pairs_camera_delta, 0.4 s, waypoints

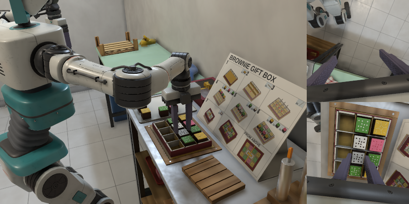R 107 96 1007, 7 88 47, 95 -21 25, 39. L -463 -260 1391, 7 88 46, -72 -27 64, 128. Base. Camera 620, -8 -88 -47

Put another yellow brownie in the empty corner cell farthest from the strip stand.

R: position x=-46 y=-38 z=+44 rotation rx=+0.1 ry=+0.6 rz=+0.2 grip=+4 | L: position x=+0 y=+0 z=+0
